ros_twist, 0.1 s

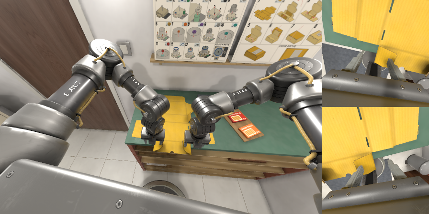R 389 -113 49, 1 -6 -100, 10 -99 6, 70. L 368 102 48, 0 5 -100, 11 -99 -5, 70. Base. Camera 142 15 622, 64 12 -76, 19 -98 0

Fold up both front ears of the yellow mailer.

right_twist: {linear: {x: -0.004, y: 0.029, z: -0.088}, angular: {x: 0.00, y: 0.00, z: 0.00}}
right_gripper: {position: 0.070}
left_twist: {linear: {x: 0.004, y: -0.029, z: -0.082}, angular: {x: 0.00, y: 0.00, z: 0.00}}
left_gripper: {position: 0.070}
cmd_vel: {linear: {x: 0.000, y: 0.000}, angular: {z: 0.00}}
